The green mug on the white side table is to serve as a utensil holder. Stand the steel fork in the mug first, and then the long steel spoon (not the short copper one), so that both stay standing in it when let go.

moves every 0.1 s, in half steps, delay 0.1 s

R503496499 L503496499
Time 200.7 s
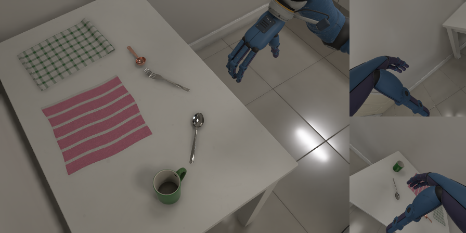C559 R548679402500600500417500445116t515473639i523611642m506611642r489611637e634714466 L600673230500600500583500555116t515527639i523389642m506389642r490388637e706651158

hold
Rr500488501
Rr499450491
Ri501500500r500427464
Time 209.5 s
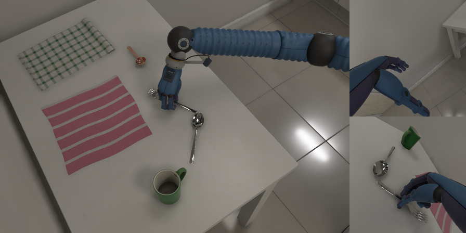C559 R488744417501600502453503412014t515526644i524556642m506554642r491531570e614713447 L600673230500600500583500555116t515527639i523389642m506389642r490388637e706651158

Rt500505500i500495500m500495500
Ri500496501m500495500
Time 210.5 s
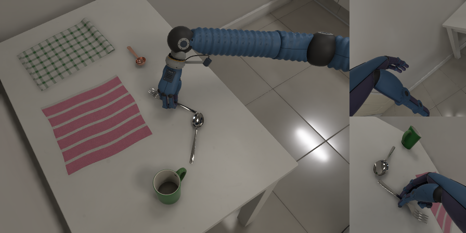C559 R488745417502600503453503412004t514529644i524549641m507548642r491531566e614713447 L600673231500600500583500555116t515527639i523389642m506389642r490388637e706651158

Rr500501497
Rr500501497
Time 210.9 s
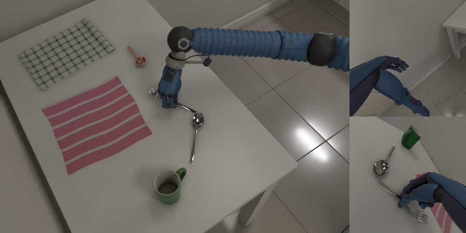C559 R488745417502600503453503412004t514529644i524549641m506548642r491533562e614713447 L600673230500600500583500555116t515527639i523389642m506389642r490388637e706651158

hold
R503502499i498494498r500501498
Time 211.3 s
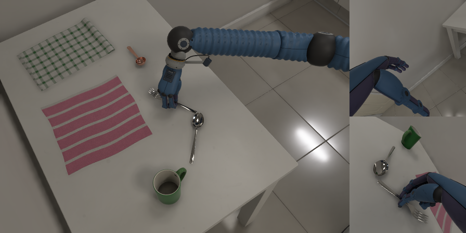C559 R488745417502600503453503412004t514529644i524549642m506548642r491534559e614713447 L600673230500600500583500555116t515527639i523389642m506389642r490388637e706651158

R504444490498504496500
R502424482497506493500
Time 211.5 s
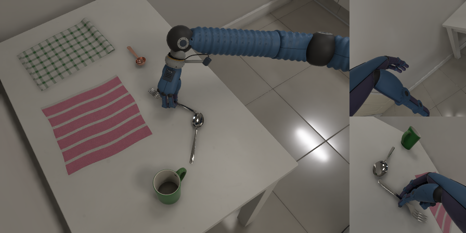C559 R488743417502600502453503412004t514530644i523550642m506549642r491535558e614712447 L600673231501600500583500555116t515527639i523389642m506389642r490388637e706651158

R500412469492510486500
R499410452486516477500
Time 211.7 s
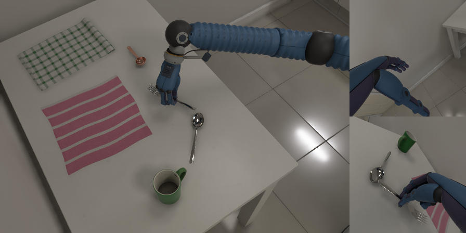C559 R488735415505600501451503413004t514530644i523550642m506549642r491536558e612710446 L600672230500600500583500555116t515527639i523389642m506389642r490388637e706651158

R495410439482522472500
R494416426478526470500
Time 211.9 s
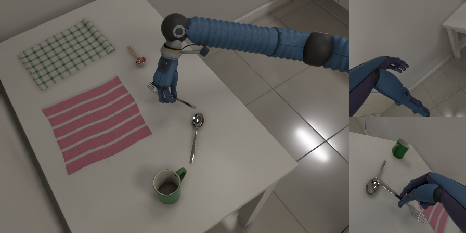C559 R488726410513599495446503416004t514530644i523550642m506549642r491536558e608707441 L600673230500600500583500555116t515527639i523389642m506389642r490388637e706651158

R495422417477526469500
R496430411476524471500
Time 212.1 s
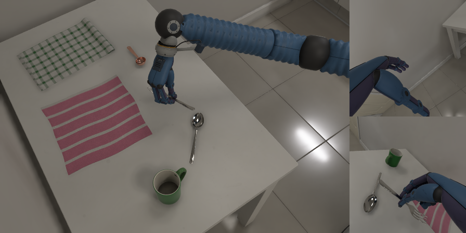C559 R487719404521597489441503419004t514530644i523550642m506549642r491536558e603705435 L600673230501600500583500555116t515527639i523389642m506389642r490388637e706651158

R497438405475524475500
R499446403472526476500
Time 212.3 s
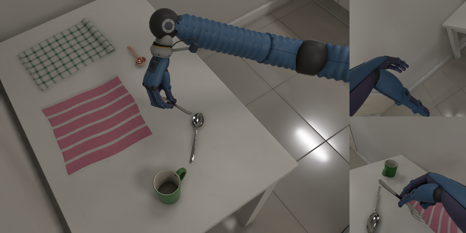C559 R487710392532591475432503427004t514530644i523550642m506549642r491536558e598703429 L600673230501600500583500555116t515527639i523389642m506389642r490388637e706651158

R501454400471526475500
R500464397470526477500e487526457
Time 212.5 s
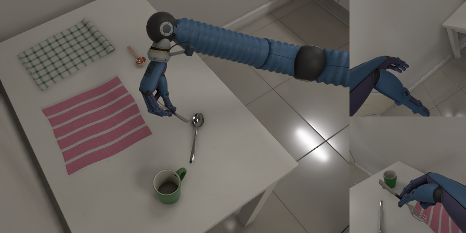C559 R487704381537585463426503433004t514530644i523550642m506549642r491536558e596704424 L600673230500600500583500555116t515527639i523389642m506389642r490388637e706651158

R499470394467526477500e494536461
R502478398464526478500
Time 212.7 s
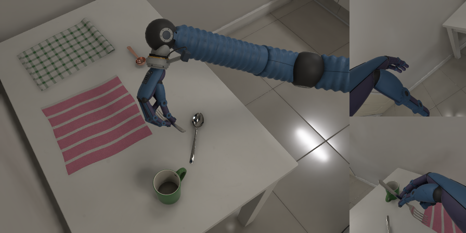C559 R487700372540579453421503438004t514530644i523550642m506549642r491536558e595707419 L600673230500600500583500555116t515527639i523389642m506389642r490388637e706650158

R502486401463528480500
R503492408464528482500
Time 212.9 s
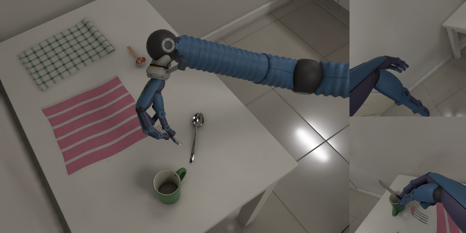C559 R486697357541566437415503448004t514530644i523550642m506549642r491536558e595712416 L600673230500600500583500555116t515527639i523389642m506389642r490388637e706651158

R505500416464526485500
R504506428468522487500
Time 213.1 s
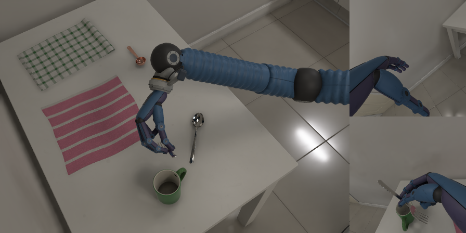C559 R486696348539557427411502455004t514530644i523550642m506549642r491536558e597719413 L600673230500600500583500555116t515527639i523389642m506389642r490388637e706651158

R504508439477516491500
R503506453488508497500
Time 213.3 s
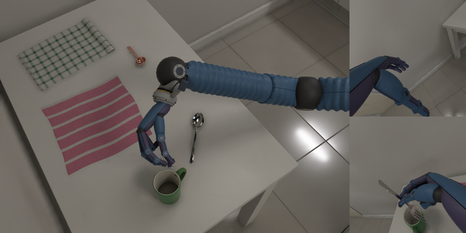C559 R486696337533543416407502464004t514530644i523550642m506549642r491536558e599727410 L600673230500600500583500555116t515527639i523389642m506389642r490388637e706651158

R502504466
R503504480
